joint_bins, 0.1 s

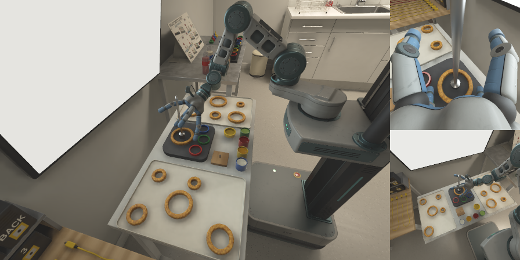R joints 25 -21 48 123 -56 -18 67, 629 164 113, 46 75 -47, 43 -65 -62, 160, tips 0 -99 154, 99 0 155, 0 101 154, -101 0 154. Torso joints 581. Base. Camera 351 716 632, 25 -69 -67, -96 -29 -6

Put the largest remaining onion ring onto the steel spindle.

134 128 121 143 128 120 124 255 128 128 128 128 128 128 128 128 128 128 128 128 128 128 128 128
